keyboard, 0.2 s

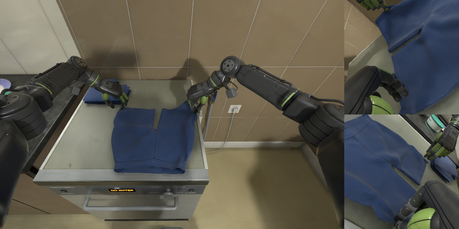R 98 456 463, 0 100 4, -100 0 3, 0, tips 14 39 125, 17 52 126, 6 45 63, -10 43 56, -22 42 51. L -252 485 521, -1 100 6, -100 0 -5, 30, tips 15 -25 124, 24 -70 126, 7 -70 125, -10 -40 66, -22 -39 60. Base. Head 0 46. Camera 529, 0 72 69, 100 0 0

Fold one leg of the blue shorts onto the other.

L> a1 f1 s1
